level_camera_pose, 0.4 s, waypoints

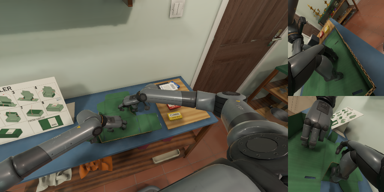R -104 625 460, -18 98 3, -98 -18 8, 29, tips 17 15 108, 27 78 109, 6 44 75, -13 40 67. L -157 647 341, -4 98 19, -95 2 -32, 48, tips 17 -15 124, 27 -79 124, 6 -78 125, -13 -40 67. Base. Camera 1448, 0 73 68, 100 0 0
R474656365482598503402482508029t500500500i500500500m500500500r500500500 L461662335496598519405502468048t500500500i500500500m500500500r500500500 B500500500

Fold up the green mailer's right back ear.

R471659364482598502402482508028 L460665335496598518405503468033t503494499i500502501
